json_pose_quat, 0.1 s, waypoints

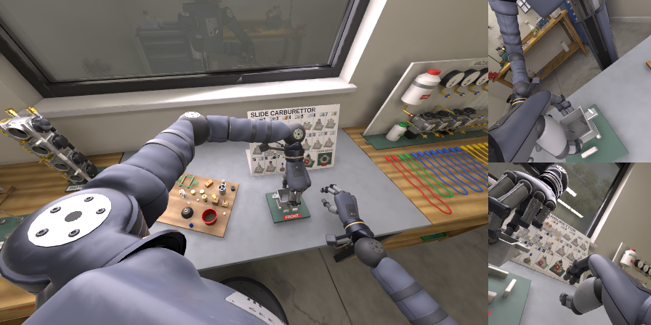R 562 -49 71, 52 49 -70, 64 32 70, 23, tips 15 28 125, 24 66 125, 6 65 125, -10 40 66, -21 40 59. L 468 74 108, -1 0 -100, 75 66 0, 50, tips 15 -13 124, 24 -78 125, 6 -78 125, -10 -42 56, -22 -42 51. Base. Head 32 48. Camera 117 42 632, 56 36 -74, 54 -84 0
{"right": {"position": [0.562, -0.049, 0.071], "rotation": [0.115, 0.453, 0.803, 0.370], "gripper": 0.023, "thumb": [0.015, 0.028, 0.125], "index": [0.024, 0.066, 0.125], "middle": [0.006, 0.065, 0.125], "ring": [-0.010, 0.040, 0.066], "little": [-0.021, 0.040, 0.059]}, "left": {"position": [0.468, 0.074, 0.108], "rotation": [0.003, -0.410, -0.912, 0.001], "gripper": 0.050, "thumb": [0.015, -0.013, 0.124], "index": [0.024, -0.078, 0.125], "middle": [0.006, -0.078, 0.125], "ring": [-0.010, -0.042, 0.056], "little": [-0.022, -0.042, 0.051]}, "base": [0.000, 0.000, 0.000], "head": [0.566, 0.838]}

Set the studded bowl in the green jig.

{"right": {"position": [0.562, -0.048, 0.072], "middle": [0.006, 0.066, 0.125]}, "left": {"position": [0.484, 0.069, 0.087], "rotation": [-0.002, -0.408, -0.913, 0.001], "gripper": 0.036, "thumb": [0.016, -0.036, 0.120], "index": [0.023, -0.066, 0.123], "middle": [0.006, -0.067, 0.122], "ring": [-0.010, -0.041, 0.056], "little": [-0.021, -0.042, 0.051]}, "head": [0.555, 0.838]}
